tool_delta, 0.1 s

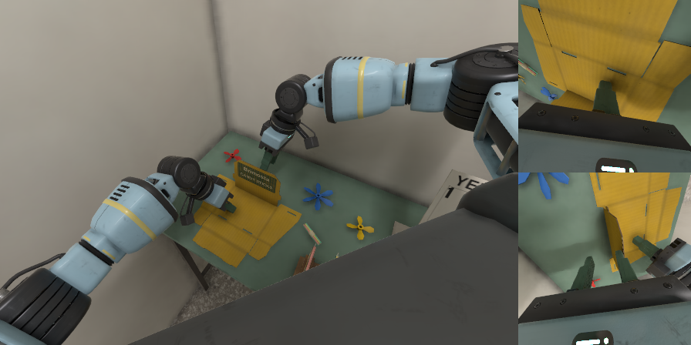R 25 476 439, -26 96 -10, -48 -21 -85, 40. L -81 579 360, 46 88 10, -75 33 57, 0. Base. Head -21 50. Camera 596, 0 76 65, 100 0 0

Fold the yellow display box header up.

R509524500486498502501 L501502504499500500500 B500500500
